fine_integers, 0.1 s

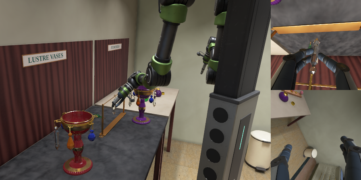R 346 -598 1173, 46 -74 -50, 0 -56 83, 126, tips 0 -75 146, 12 74 147, -12 74 147. L 574 101 919, 54 19 -82, -34 94 0, 9, tips 0 13 145, 12 -14 147, -12 -13 146. Base. Camera -440 933 1395, 68 -68 -27, -69 -72 6
34604,-59838,117291,21160,2690,5188,12610,0,-7485,14559,1151,7367,14672,-1152,7367,14673,57376,10050,91921,-4323,24990,1327,929,0,1270,14495,1151,-1437,14659,-1151,-1300,14626,0,0,0

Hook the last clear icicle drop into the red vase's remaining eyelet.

34600,-59832,117291,21142,2695,5185,12610,0,-7483,14560,1152,7360,14675,-1151,7360,14675,56799,9755,92857,-4324,24985,1340,0,0,841,14357,1151,-925,14507,-1151,-1044,14554,-1,-1,1
